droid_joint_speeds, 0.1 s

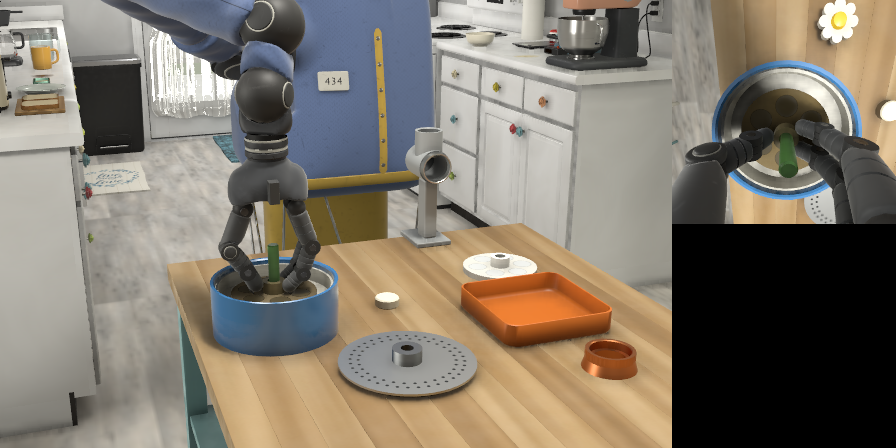R joints 122 40 -128 99 -70 21 54, 802 -320 81, 0 0 -100, 0 100 0, 25, tips 0 -24 176, 15 23 178, -15 22 178. Torso joints 601. Camera 1964 -529 538, -92 24 -31, 26 97 -1

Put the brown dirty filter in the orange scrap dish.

[0.00, 0.00, 0.00, 0.00, 0.00, 0.00, 0.00, 0.86, 0.000, -0.014, 0.000, 0.000, -0.012, 0.000, 0.000, 0.000, 0.000, 0.000]
